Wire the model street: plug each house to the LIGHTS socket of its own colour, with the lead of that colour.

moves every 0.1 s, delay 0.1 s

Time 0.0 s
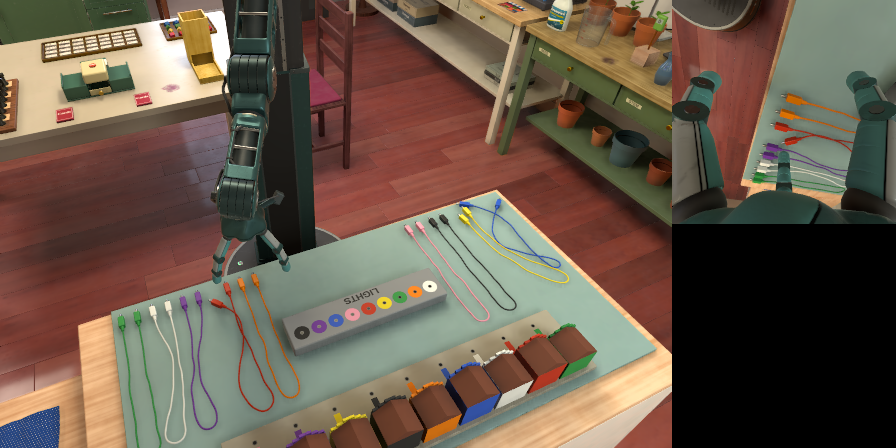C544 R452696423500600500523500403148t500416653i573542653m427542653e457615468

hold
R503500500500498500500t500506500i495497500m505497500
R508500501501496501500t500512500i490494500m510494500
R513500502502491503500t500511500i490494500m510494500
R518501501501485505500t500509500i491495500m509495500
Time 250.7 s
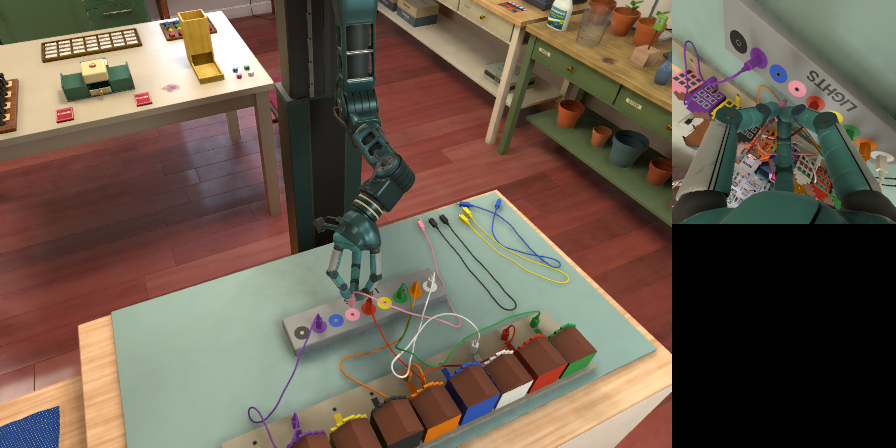C544 R508691395494584446590528533004t500485651i502501649m488507652e511647496

R500507501
R500504500
hold
hold
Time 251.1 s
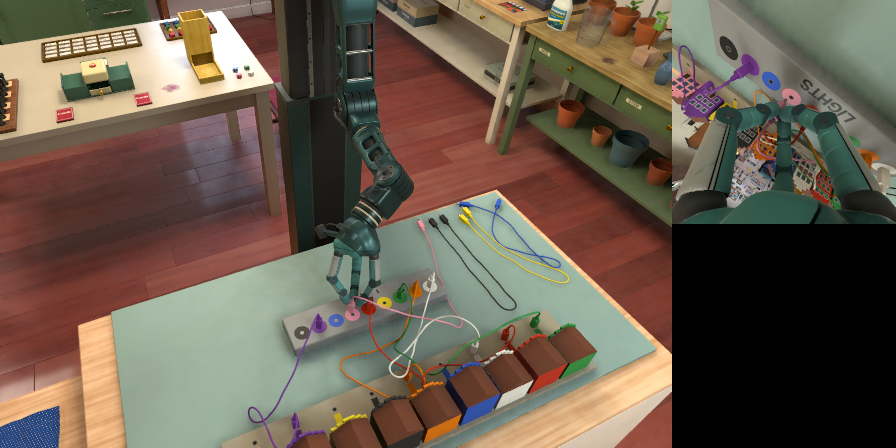C544 R508695396494583445591528532004t500485651i502501649m488507652e511647497

hold
R500499500
hold
hold
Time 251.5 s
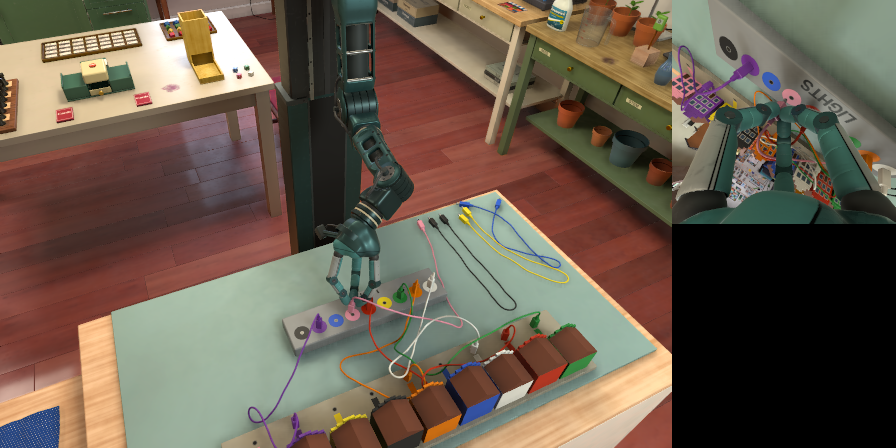C544 R508695396494583445591528532004t500485651i502501649m488507652e511647497

hold
Rt500503499i498499499m507496496
Rt500504499i497498499m508495496
Rt500505498
hold
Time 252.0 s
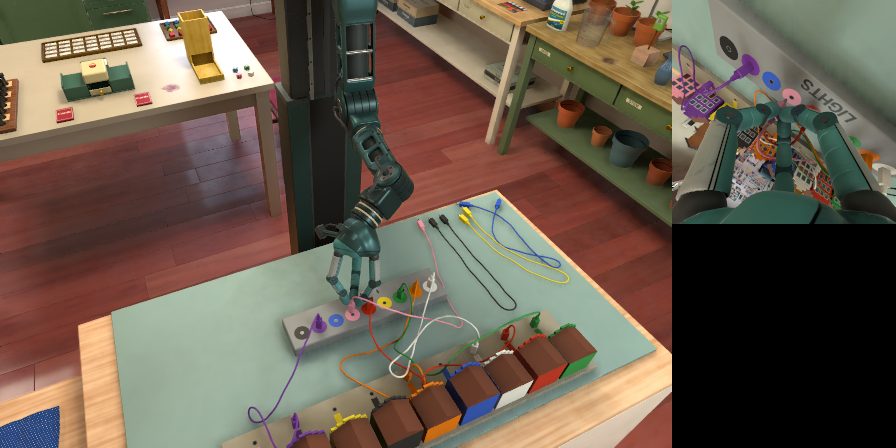C544 R508695396494583445591528532003t500485652i502501649m489506652e511647497

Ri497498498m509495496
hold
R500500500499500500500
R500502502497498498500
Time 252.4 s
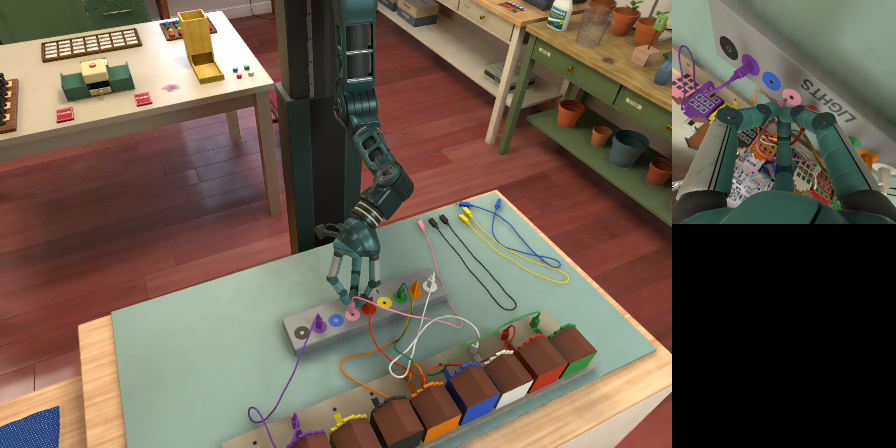C544 R508695396494583445591528532002t500486651i501501649m489506653e511647497

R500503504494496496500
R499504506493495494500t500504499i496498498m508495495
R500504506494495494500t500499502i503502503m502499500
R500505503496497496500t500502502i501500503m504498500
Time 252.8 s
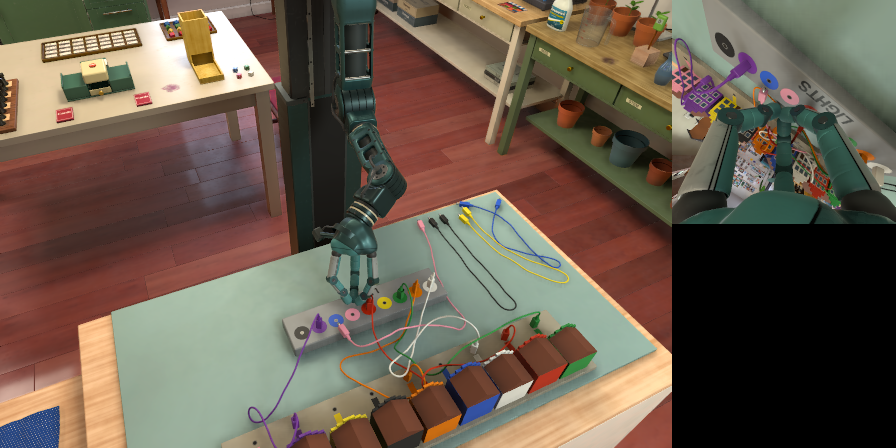C544 R508696397501579439590525534000t500488651i502501649m490506652e509647502

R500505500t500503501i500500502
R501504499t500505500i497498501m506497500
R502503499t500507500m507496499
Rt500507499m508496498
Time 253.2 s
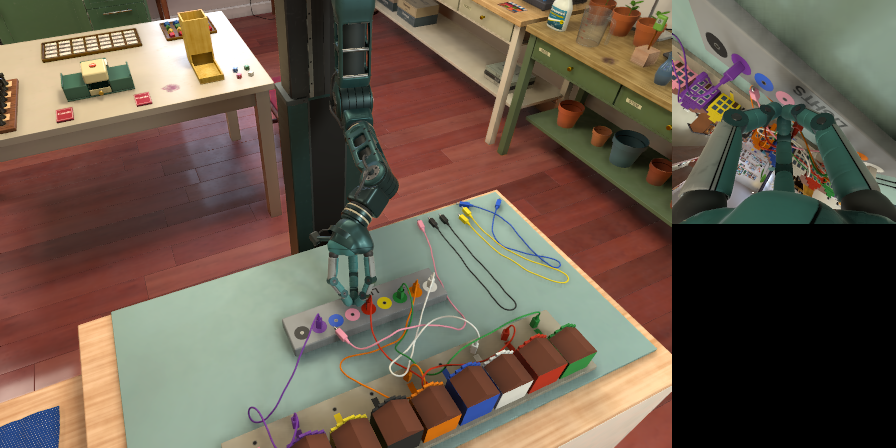C544 R509698397506577436590523536001t500489653i504502653m491505654e508648504

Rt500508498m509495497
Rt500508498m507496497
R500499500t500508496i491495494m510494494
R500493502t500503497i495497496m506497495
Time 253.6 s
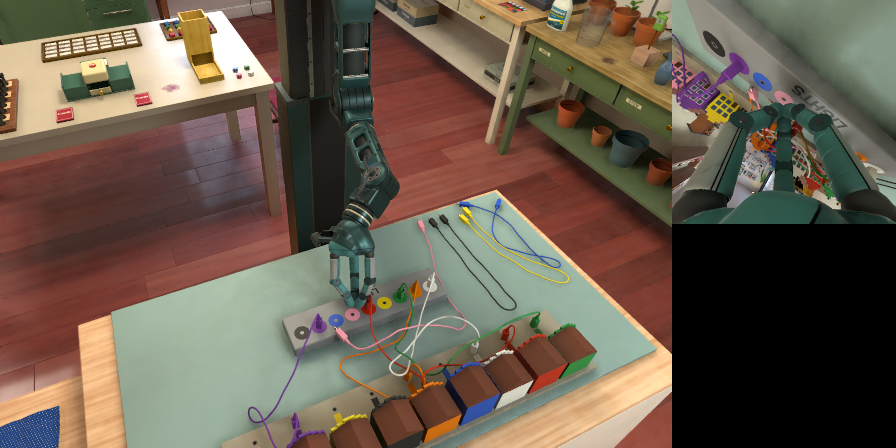C544 R509698397505577436590523536000t500491655i505503655m492504656e508648504

R500487504t500495498i504503498m497502497
R500483505t500489498i511507498m491505498
R499482505t500490499i512507499m490505499
R499482505
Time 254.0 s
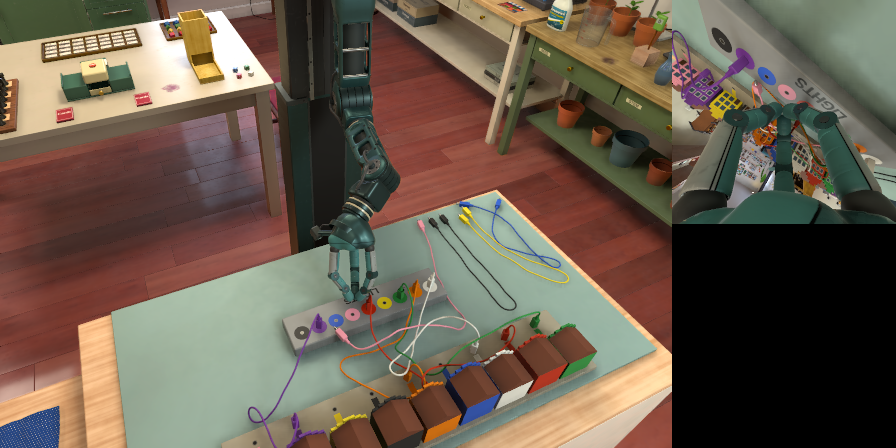C544 R509694399505577436590523536006t500487653i508505653m490506653e508648506

R500483505t500497500
R500489503
R500496501
hold
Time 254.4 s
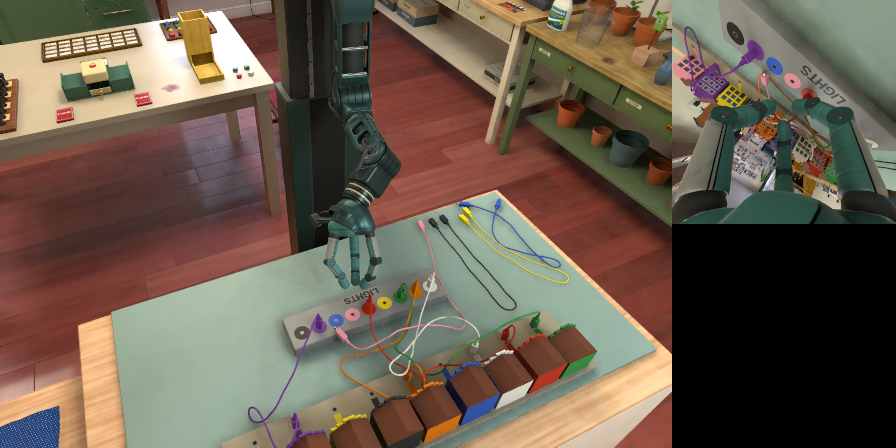C544 R509687400505577436590523536023t500480653i517510653m483510653e507648508

hold
R500492500503500500500
R500483501507499501500
R500474502511496504500
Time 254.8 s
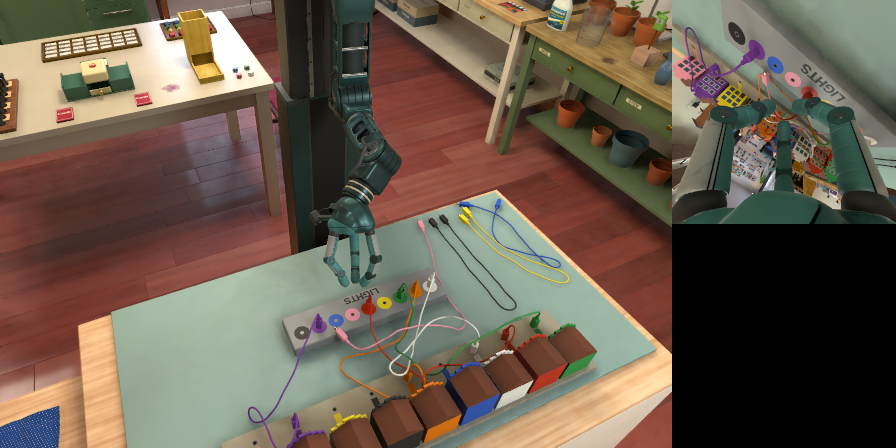C544 R509685401505579439590522537024t500480653i517510653m482510653e508648508

R500469502516492507500
R501468492520489510500
R503473480522487513500
R505485467522486514500
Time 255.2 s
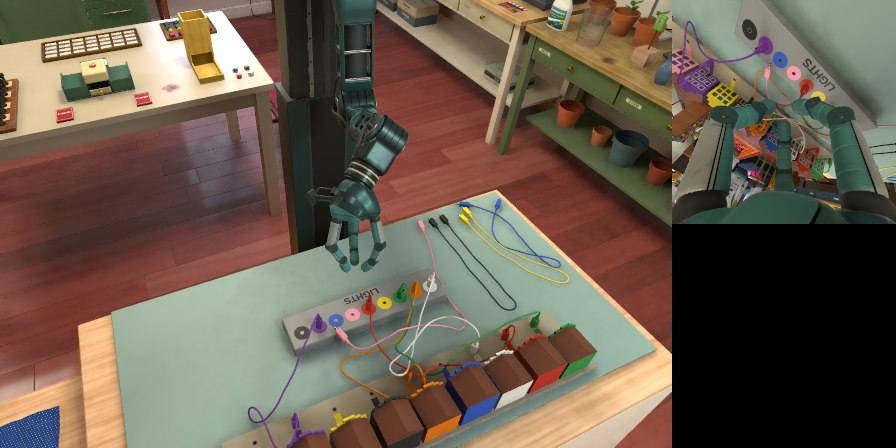C544 R509673400501591459582522552024t500480653i517510653m482510653e510647496

R507494458523486514500
R507499455522487514500
R507500457521488513500
R506501463516490510500
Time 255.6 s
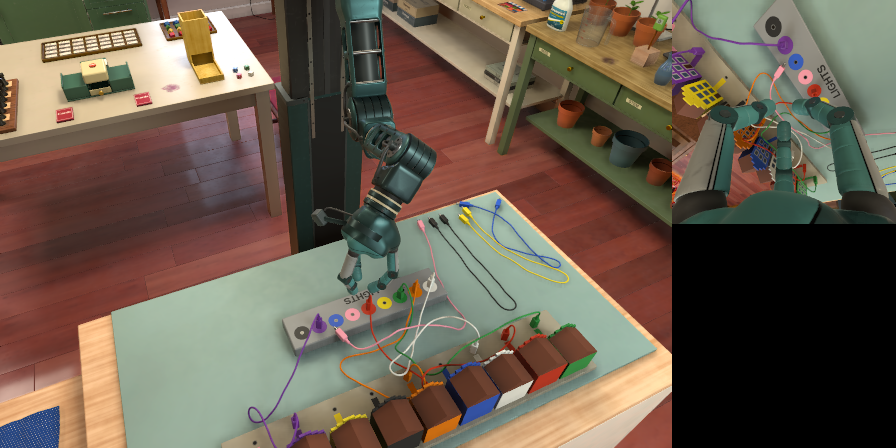C544 R511671383486599490566517573024t500480653i517510653m482510653e516636468

R505500470512493507500
R503501480506496504500
R501500487
R500501495
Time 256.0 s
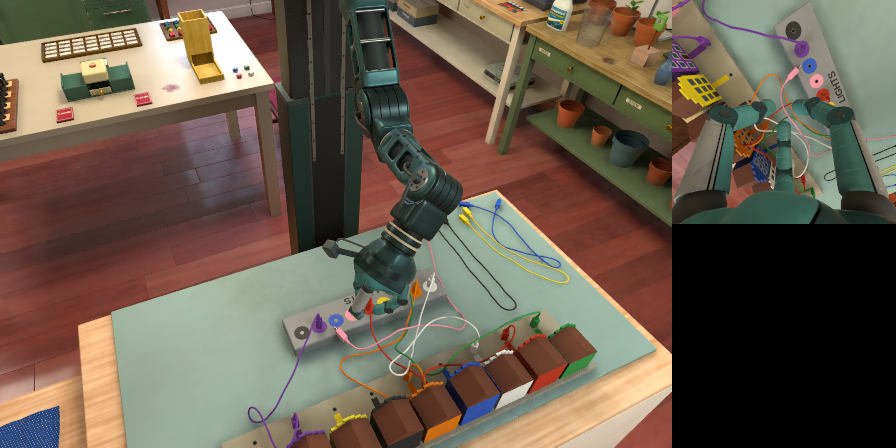C544 R513671373477597504557510581024t500480653i517510653m482510653e521622450

hold
R500501500500500500500
R500500500
hold
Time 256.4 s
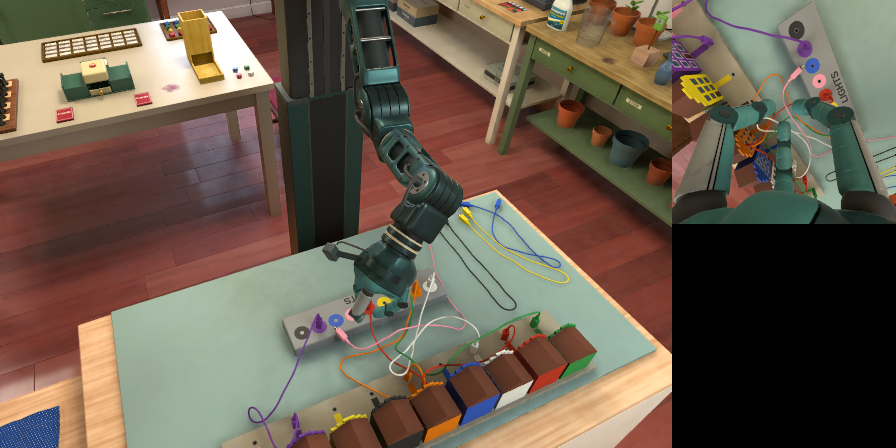C544 R513671372477597503557511581024t500480653i517510653m482510653e521620448

hold
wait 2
Re500504500
hold
Re500507499
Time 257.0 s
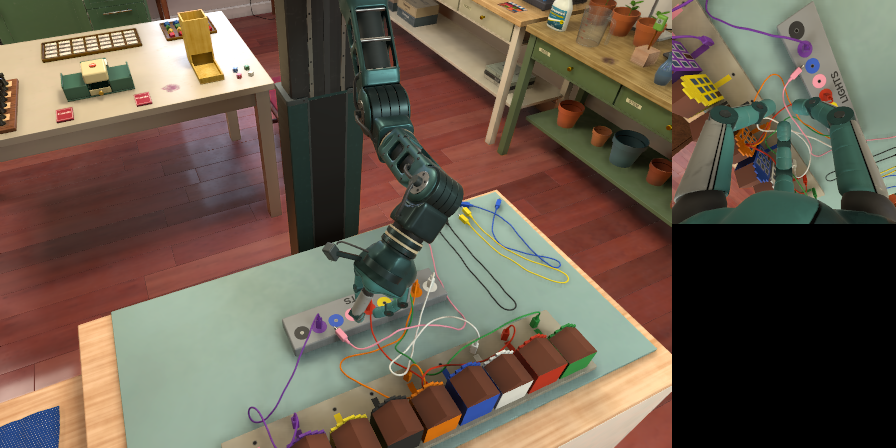C544 R513671372477597503558511581024t500480653i517510653m482510653e521621448

Re500508499
Re500510499
Re501509498
R500499500e501510498
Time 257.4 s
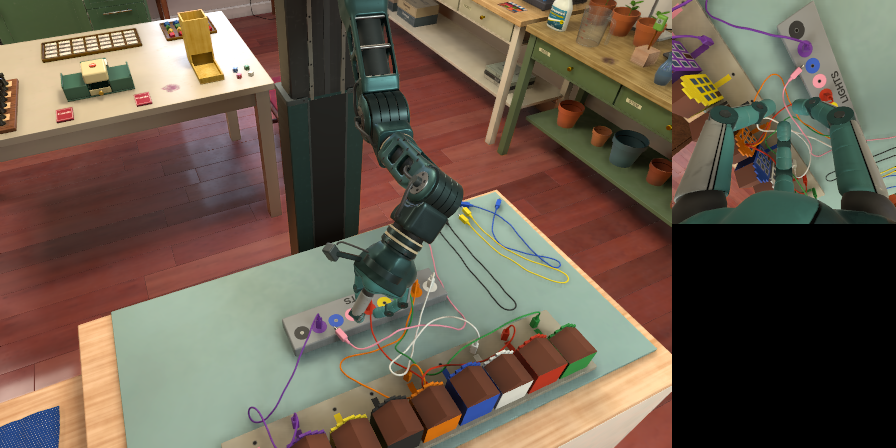C544 R513671372478597503558511581024t500480653i517510653m482510653e521624448

Re501511498
Re501512497
Re501513497
Re501514496
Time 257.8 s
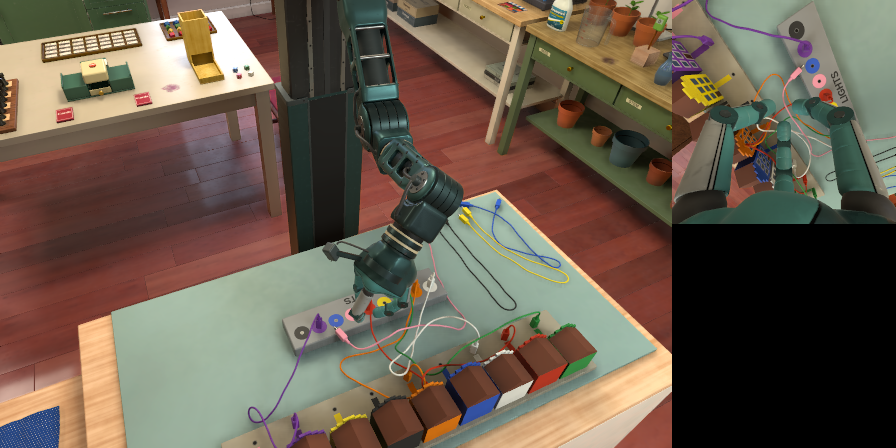C544 R513671372477597503557511581024t500480653i517510653m482510653e521629447

Re501514496
Re501514495
Re501514495
Re501514495
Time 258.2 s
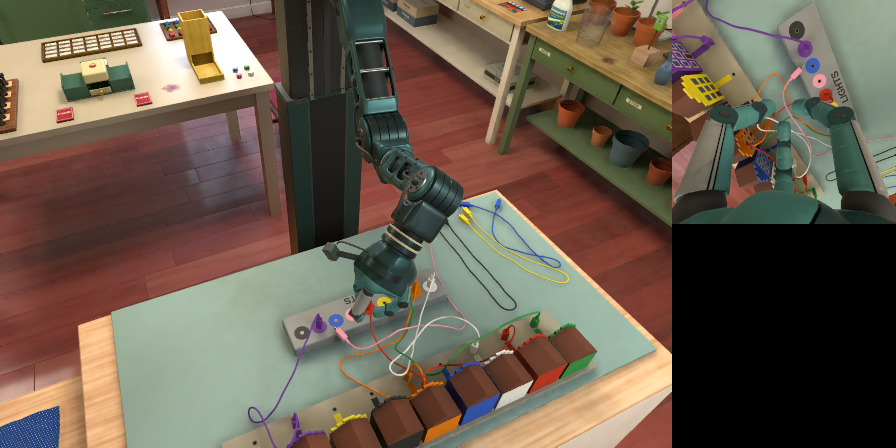C544 R513671372477597503558511581024t500480653i517510653m482510653e522635446

Re501514494
Re501514494
Re502513494
Re502512494
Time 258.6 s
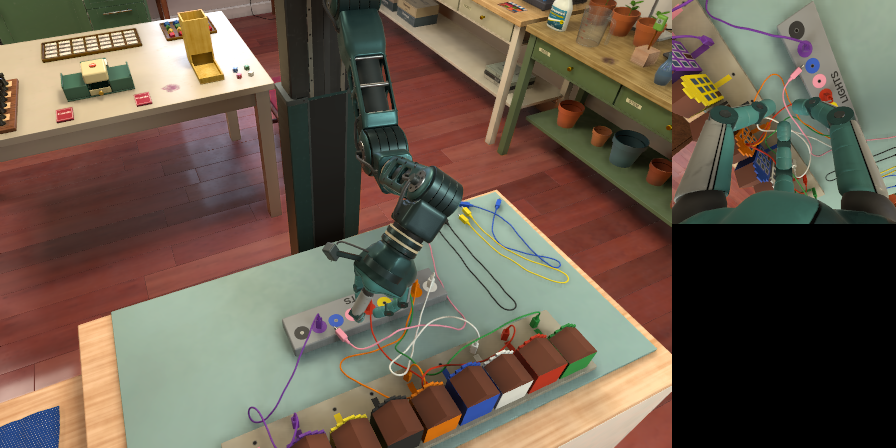C544 R513671372478597503557511581024t500480653i517510653m482510653e522641444

Re502512494
Re502512494
Re502511493
Re502511493
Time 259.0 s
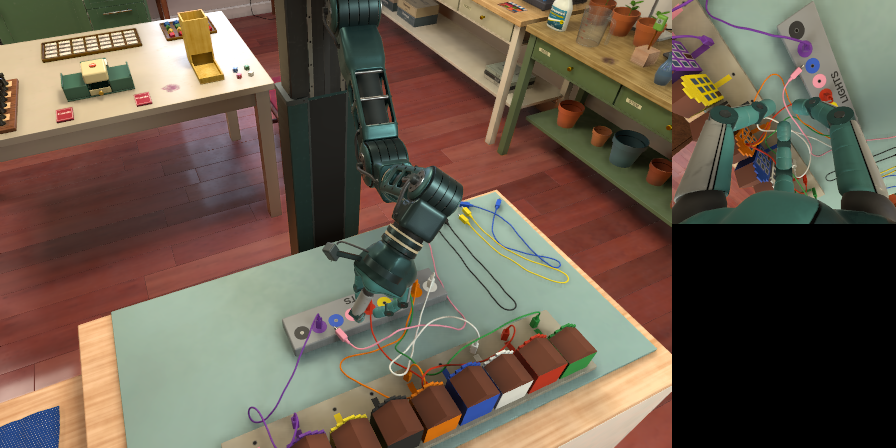C544 R513671372477597503557511581024t500480653i517510653m482510653e523647441

Re502511493
Re502510493
Re502510493
Re502510493
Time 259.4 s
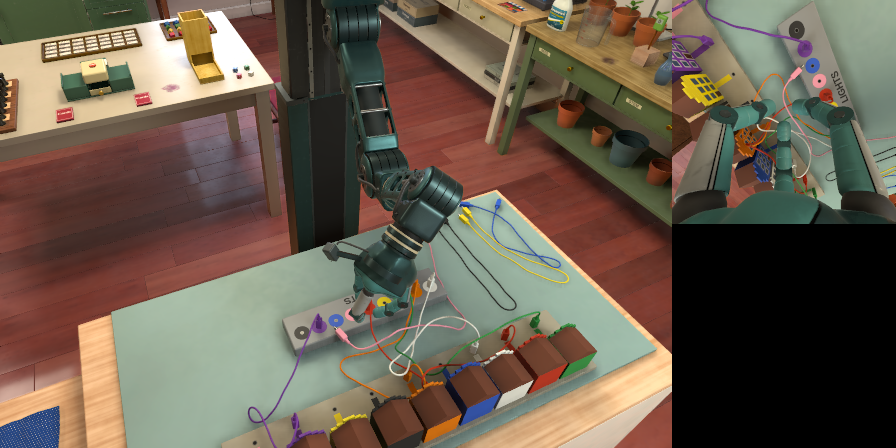C544 R513671372477597503557511581024t500480653i517510653m482510653e523651439

Re502509493
Re502508493
Re502508493
Re502508493
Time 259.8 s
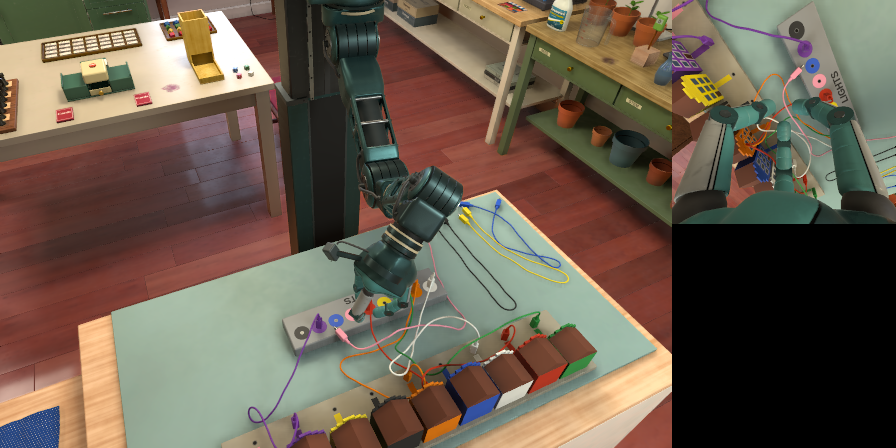C544 R513671372477597503558511581024t500480653i517510653m482510653e524655436

Re502508494
Re501507494
Re501507494
Re501507494
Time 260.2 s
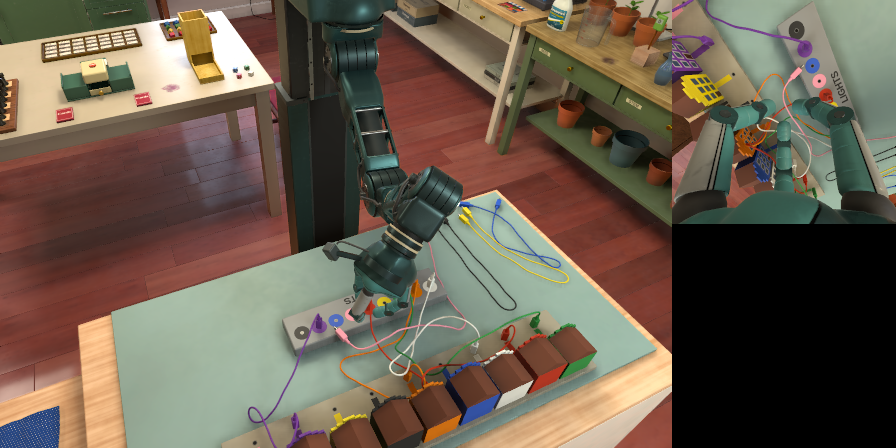C544 R513671372477597503558511581024t500480653i517510653m482510653e525659433

Re501506494
Re501506495
Re501505495
Re501504496
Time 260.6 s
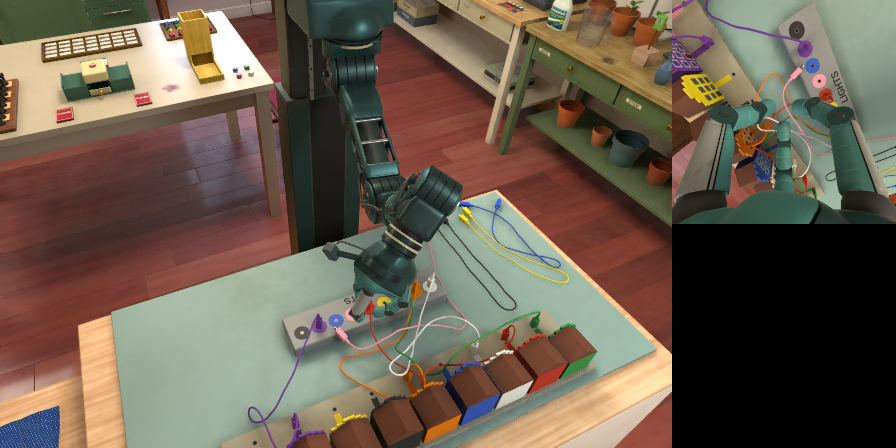C544 R513671372477597503557511581024t500480653i517510653m482510653e525662431

R500501500e501503497
Re501503498
Re501503498
hold
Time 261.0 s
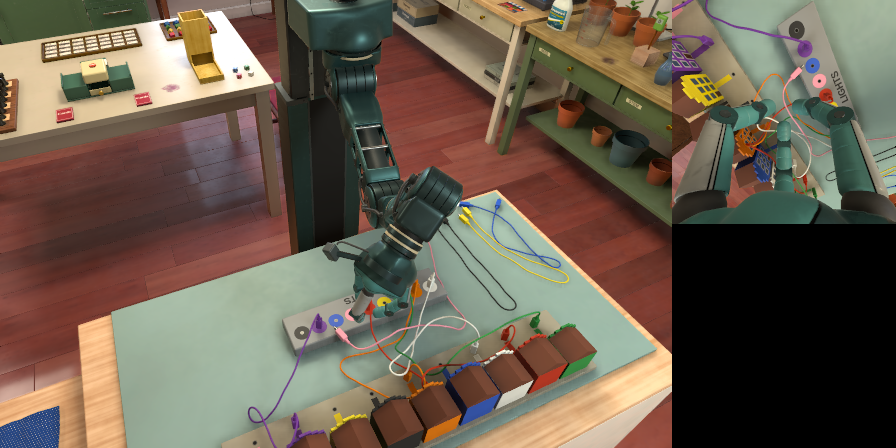C544 R513671372477597503558511581024t500480653i517510653m482510653e526663430

Re500501499
Re500502499
hold
hold
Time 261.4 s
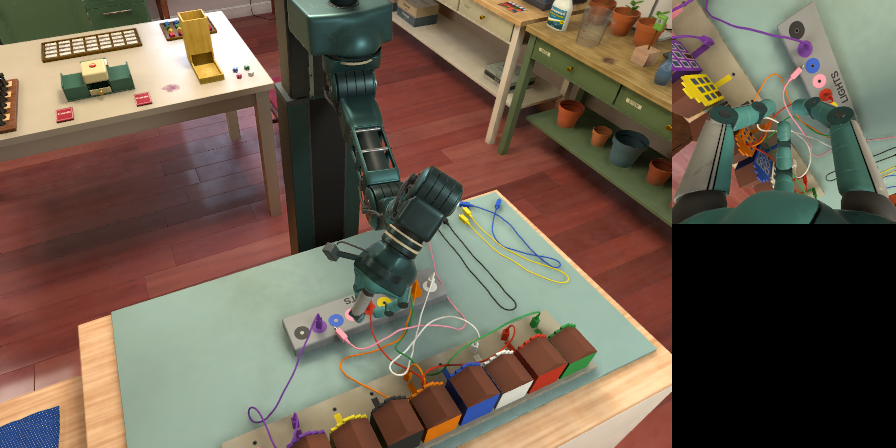C544 R513671372477597503557511581024t500480653i517510653m482510653e526664429

hold
hold
R501503494501499500500
R502506489503498501500
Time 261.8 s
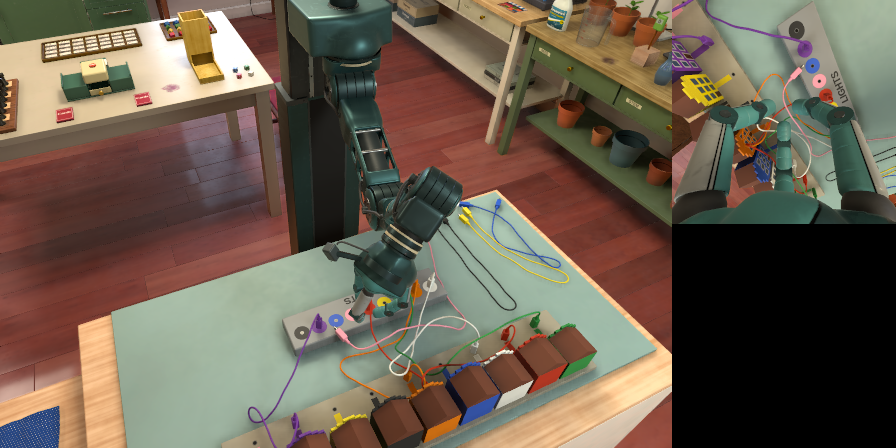C544 R513671371477597503557511581024t500480653i517510653m482510653e526664429

R502510490507497502500
R502514494510495503500
R501517497511493505500
R501518498512493506500
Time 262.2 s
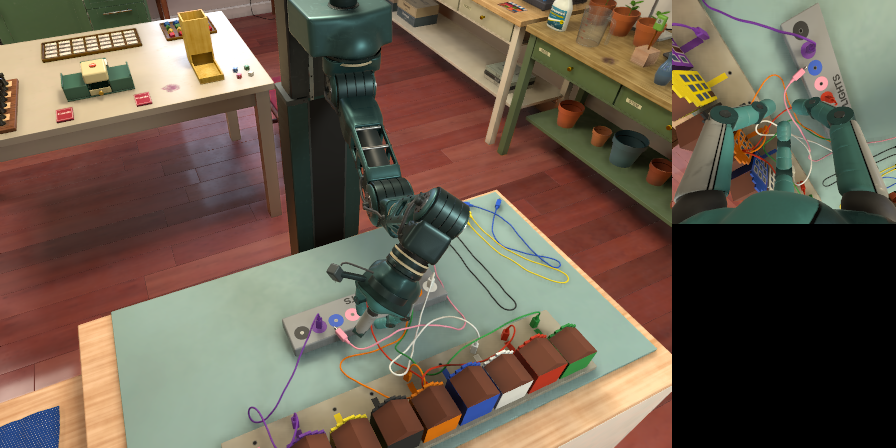C544 R514676368473596513552503585024t500480653i517510653m482510653e526660428

R501521499512493507500
R501523499511493507500
R501525499510494507500
R501523499508495507500
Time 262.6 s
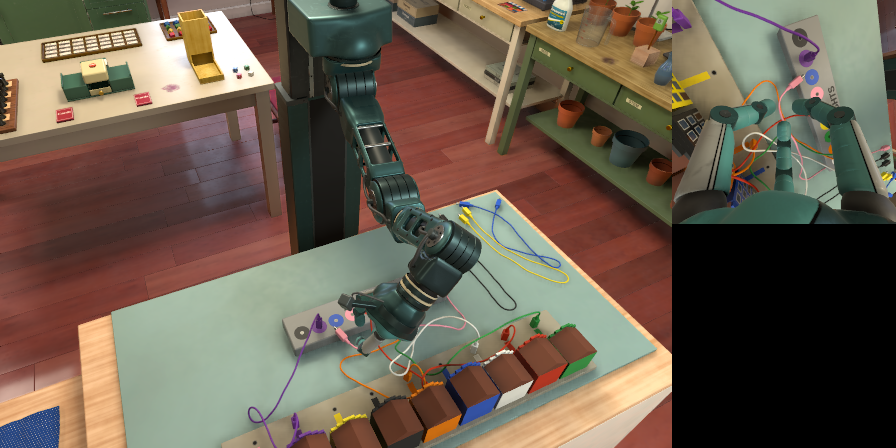C544 R513685368462589526544493590024t500480653i517510653m482510653e528658428

R501520499506496505500
R500517500504498504500
R500511500502499502500
R500507500
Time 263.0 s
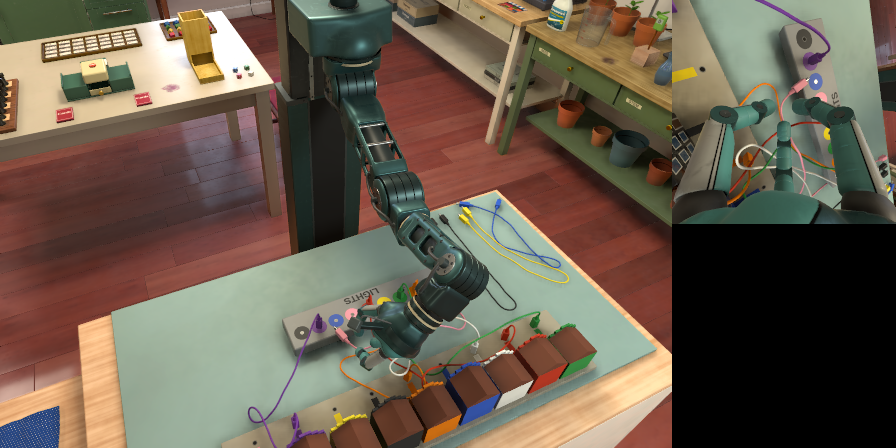C544 R513692368454583531540488591024t500480653i517510653m482510653e530656428

hold
R500502500
hold
hold
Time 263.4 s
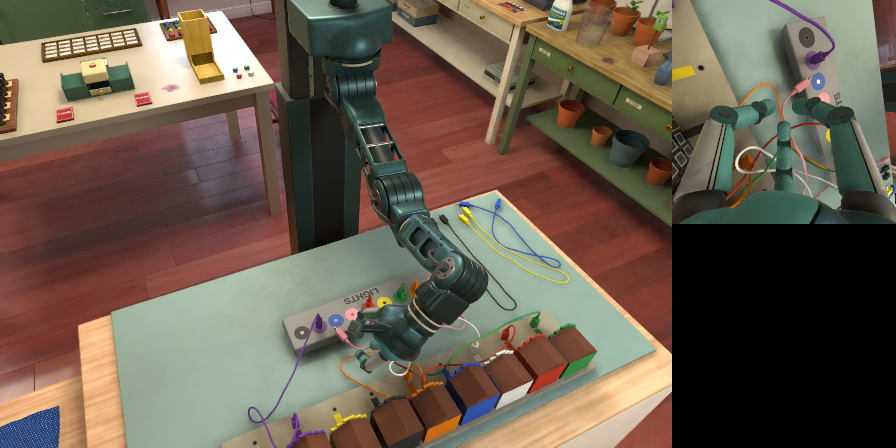C544 R513694368454583531540488591024t500480653i517510653m482510653e530657428

R497500504501500503500
R493500509502500507500
R489501513503500510500
R487502516505501513500
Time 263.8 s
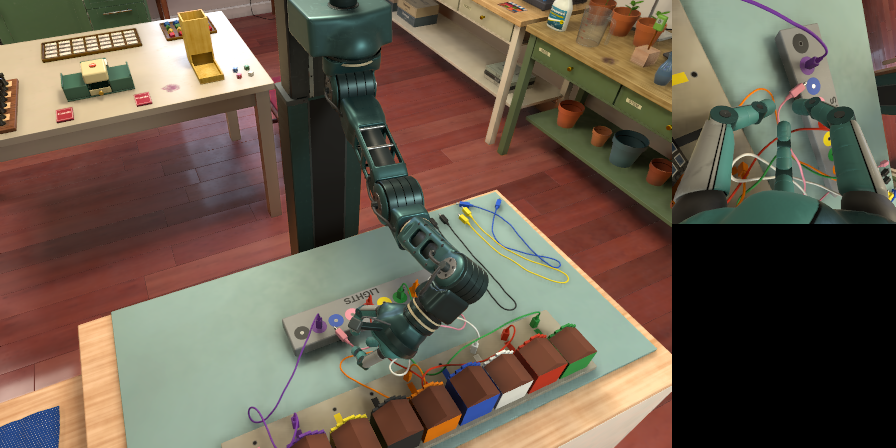C544 R511694370449580532541489591024t500480653i517510653m482510653e530660429

R486505517506503514500
R487507515505504514500
R490512511505502512500
R494515507505499510500
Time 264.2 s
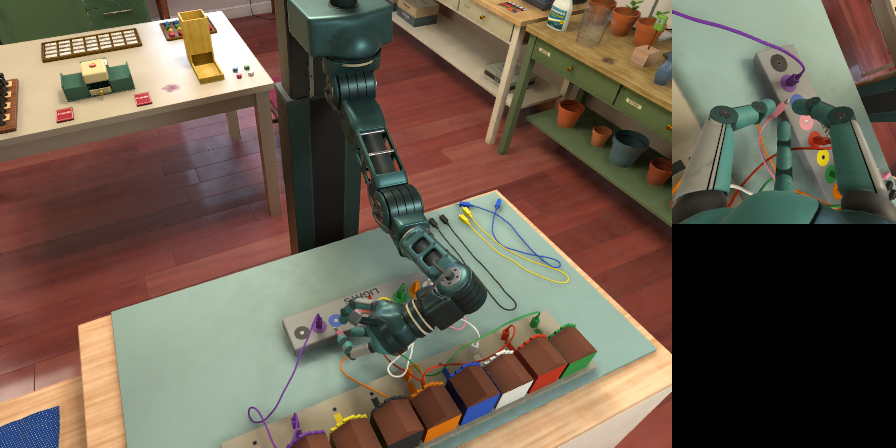C544 R505696377436566540546492588024t500480653i517510653m482510653e531667431

R497513504503497507500
R499510502502497505500
R500507501
R500505501
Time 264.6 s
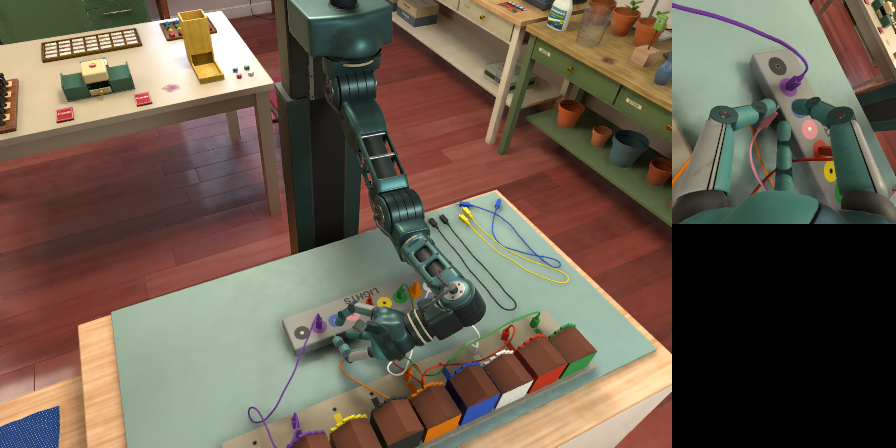C544 R504700378429557540544492589024t500480653i517510653m482510653e532672433

hold
hold
hold
hold
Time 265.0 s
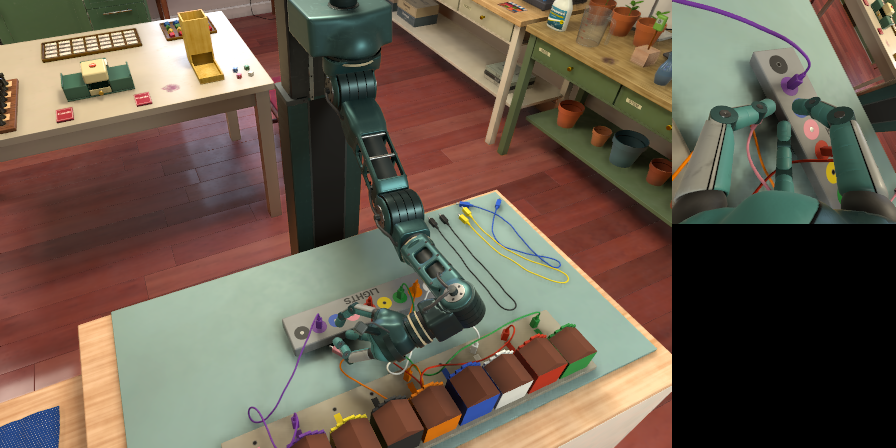C544 R504701379429557540544492589024t500480653i517510653m483510653e532672434

hold
R499500500m499500500
hold
hold
hold
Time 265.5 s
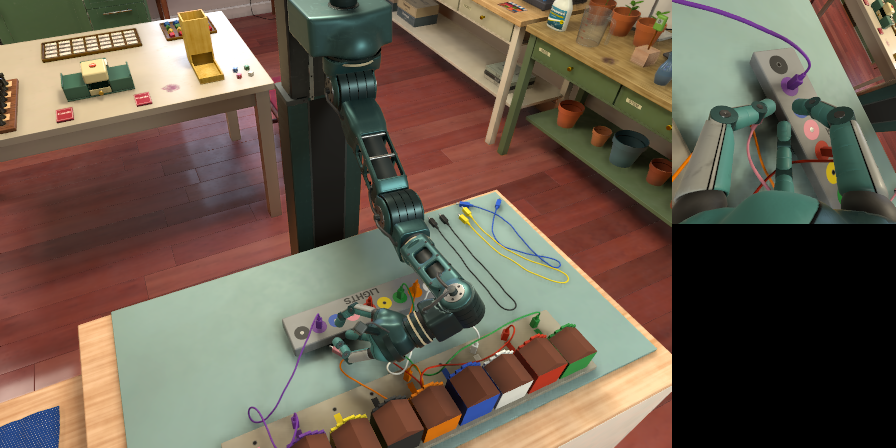C544 R504701379429557540544492589024t500480653i517510653m482510653e532672434

R500499501
R500495501e500498501
R500488501e500490501
R500480501m500500499e500482500
R500475501m501500500e500479500
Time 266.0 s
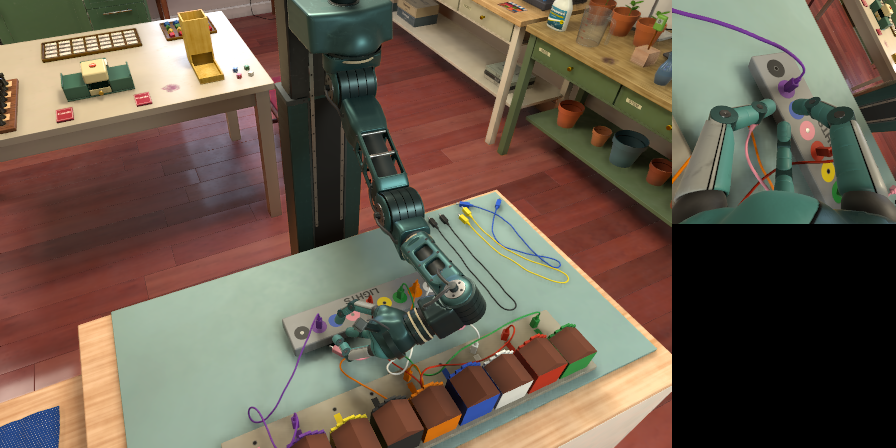C544 R504698379429557540544492589024t500480653i517510653m482511653e532671434

R500474500e500478500
R500476499e500479500
R500481499e500481500
R500483500e500483500
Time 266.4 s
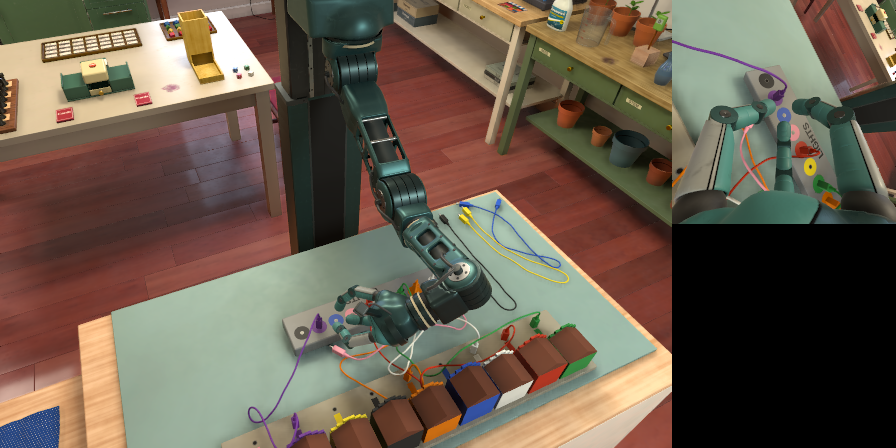C544 R504687379429557540544492589024t500480653i517510653m482510653e532662434

R500483500e500483501
R500482500e500483501
R500484500e500483501
R500482500e500482501
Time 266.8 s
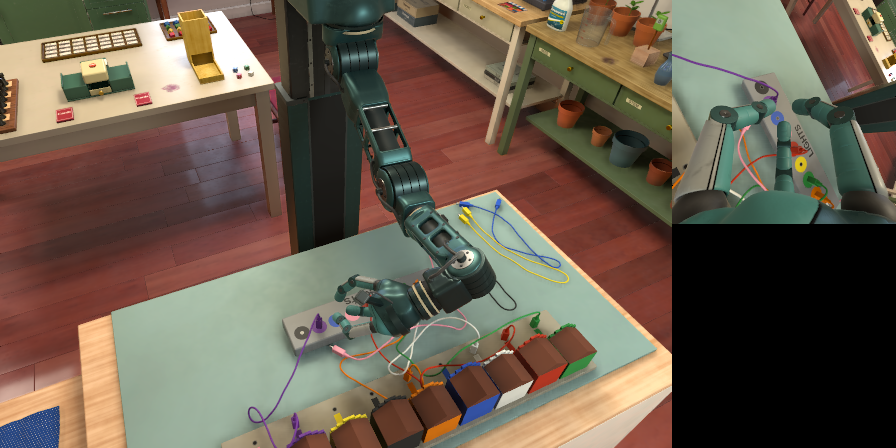C544 R504680379429557540544492589024t500480653i517510653m482510653e532655434

R500482500e500482501
R500482500e500482501
R500483500e500482501
R500483500e500482501
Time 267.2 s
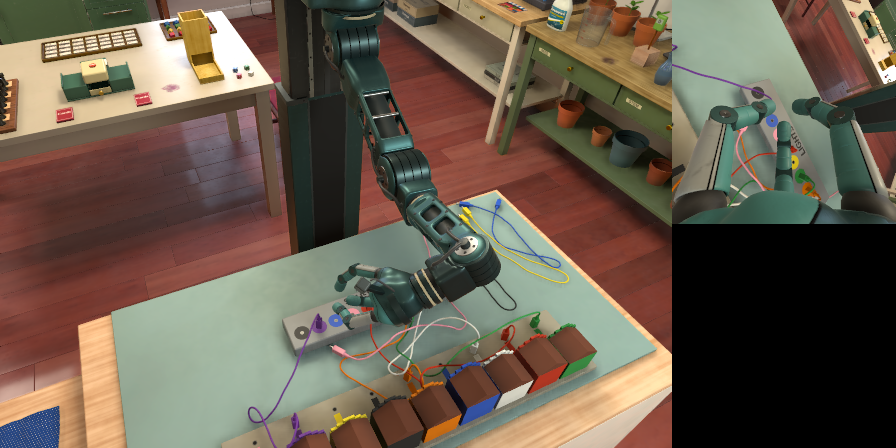C544 R504673379429557540544492589024t500480653i517510653m482510653e532647434

R500482500e500482501
R500481500e500482501
R500482500e500482501
R500486500e500483501
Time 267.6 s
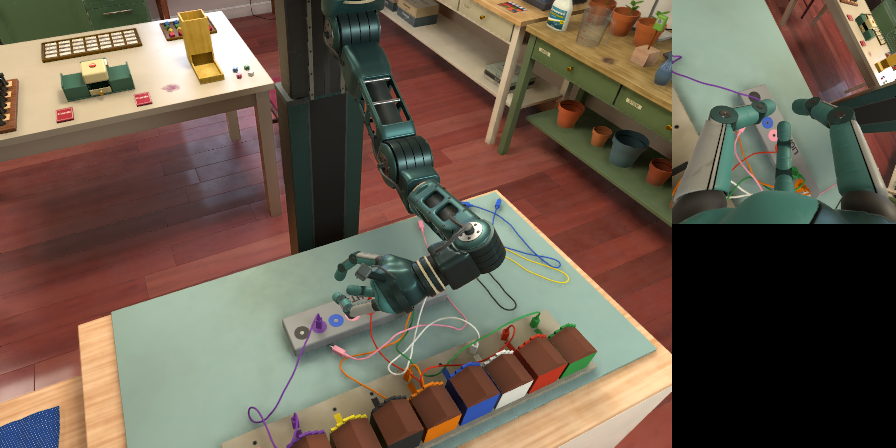C544 R504665379429557540544492589024t500480653i517510653m482510653e532639434

R500492500e500487501
Re500494502
hold
hold
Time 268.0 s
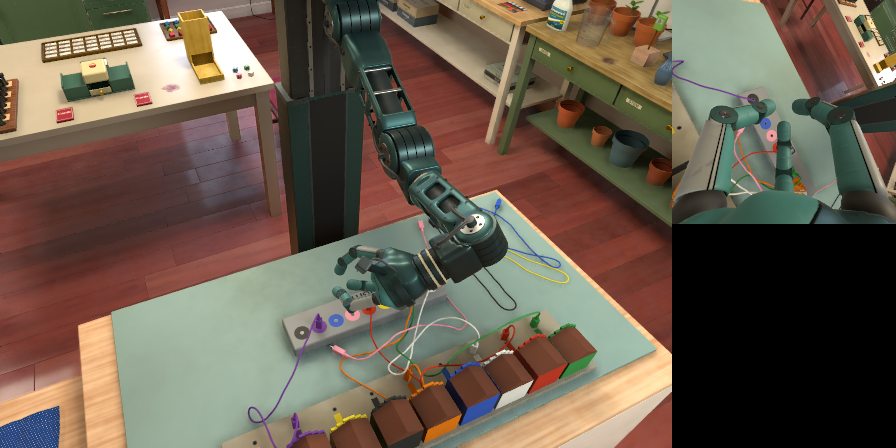C544 R504662379429557540544492589024t500480653i517510653m482510653e532634434

hold
R500500500
R501506499500499499500
R502514497501498498500
R504521494502495494500
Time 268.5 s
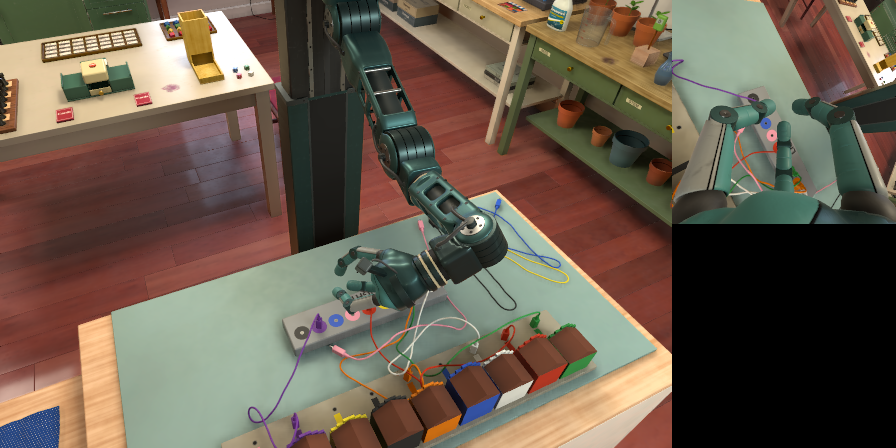C544 R504663379429558540544492590024t500480653i517510653m482510653e532634434

R505524492502493491500
R505525492504493489500
R504525491505493487500
R505531491504492487500
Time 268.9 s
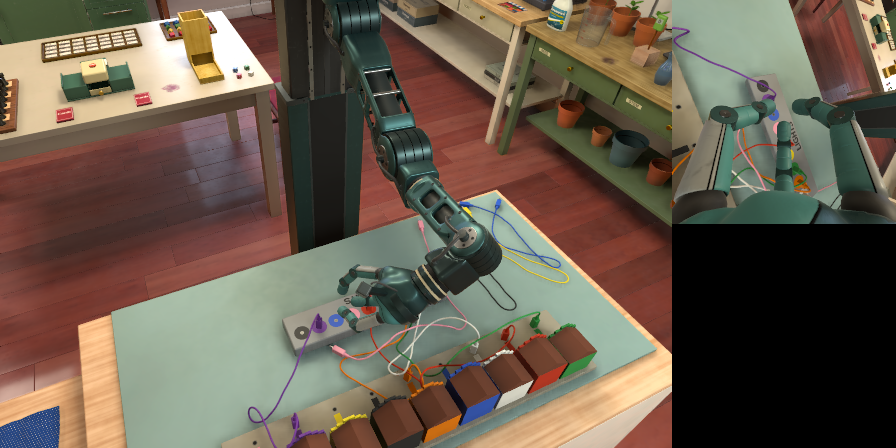C544 R506673376432564537535483592024t500480653i517510653m482510653e531635434

R505538491502491488500
R505538492501491490500
R504534493500492491500
R503527495500494493500
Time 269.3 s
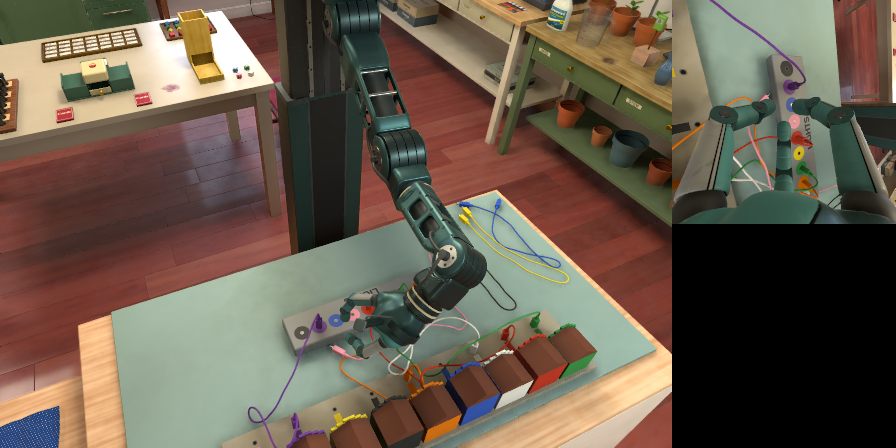C544 R508688372440573532520474595024t500480653i517510653m482510653e529636433

R502519496500495495500
R502510496
R501507498499498499500
R501503498499499499500
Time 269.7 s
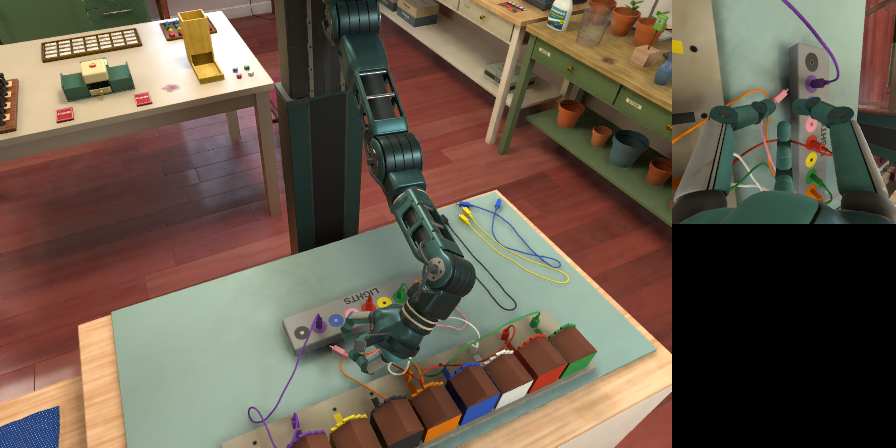C544 R509697370443577529511472596024t500480653i517510653m482510653e527637434

hold
hold
hold
R494505504501501501500
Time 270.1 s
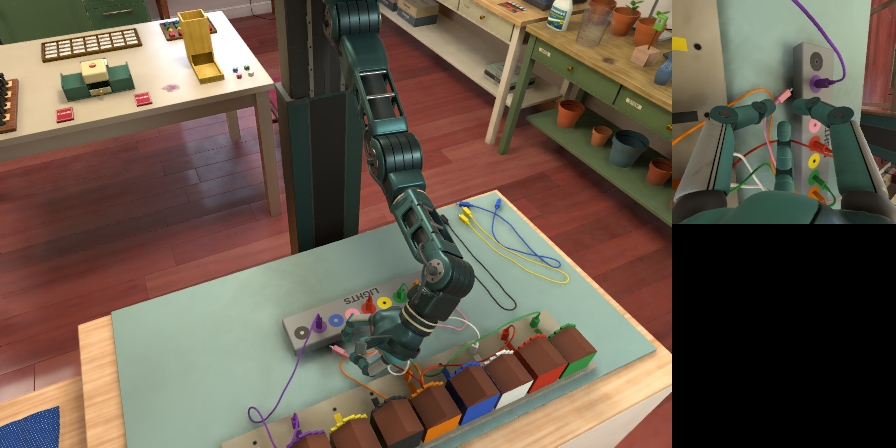C544 R509698370443578527510473596024t500480653i517510653m482510653e527637434

R487511507502502502500
R483516509502502502500
R483518509501501502500
R488517507
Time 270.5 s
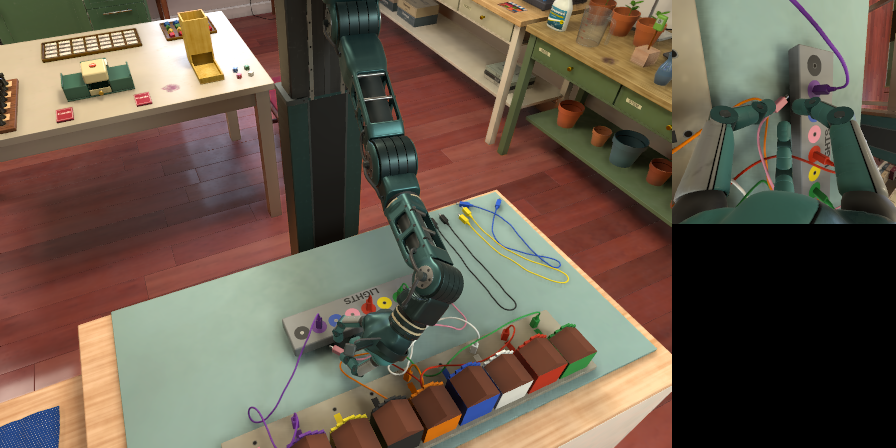C544 R504703373442576530512471595024t500480653i517510653m482510653e525640434

R494513504500499501500
R498508502
R499505501500499500500
hold
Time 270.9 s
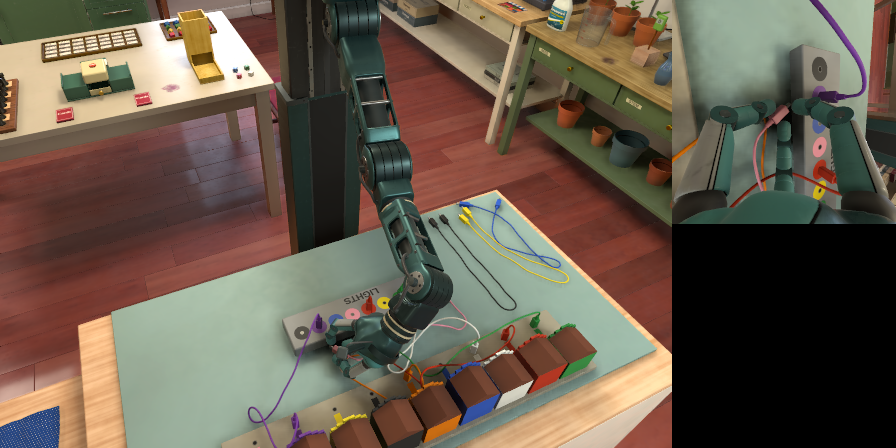C544 R502707374441575530512471595023t500480653i517510653m483510652e524644436

hold
hold
hold
Rm499501500
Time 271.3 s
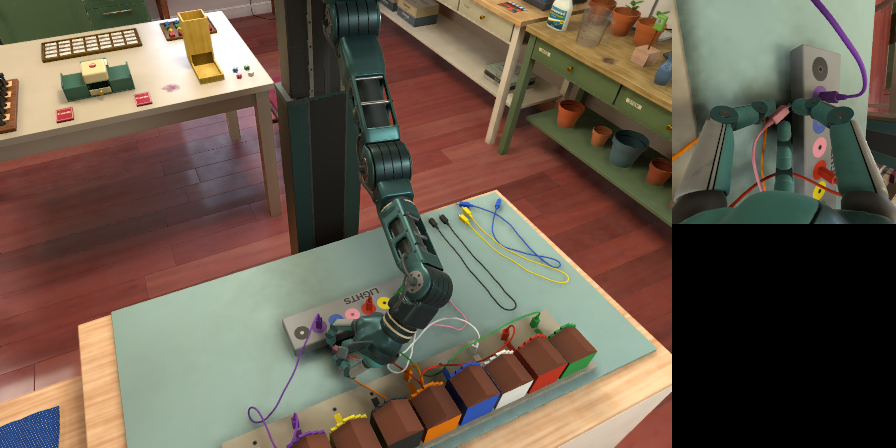C544 R502707374441575530512472595023t500480652i517510653m483510652e524644437

hold
hold
R499502500501501497500t500505500i495497500m503498501
R498502500503502494500
